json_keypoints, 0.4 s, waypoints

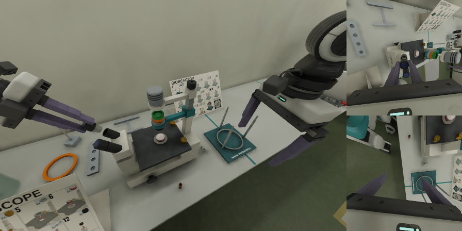R 370 -240 1076, 0 0 -100, 98 21 0, 126. L 397 293 1094, 26 -52 -82, 36 -73 58, 30. Base. Head 2 42. Camera 153 3 1364, 74 3 -67, 4 -100 0
{"right": {"points": [369.7, -239.6, 1196.4, 298.8, -255.3, 1076.2, 441.2, -224.5, 1076.6]}, "left": {"points": [365.8, 354.7, 1192.3, 406.2, 274.5, 1108.9, 388.1, 311.2, 1079.9]}, "base": [0.0, 0.0, 0.000], "head": [0.038, 0.735]}

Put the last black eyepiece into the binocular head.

{"right": {"points": [369.7, -239.6, 1196.4, 298.9, -255.3, 1076.2, 441.3, -224.4, 1076.6]}, "left": {"points": [366.5, 352.2, 1188.1, 405.2, 275.5, 1101.8, 390.2, 305.6, 1078.1]}, "base": [-0.2, 0.1, 0.000]}
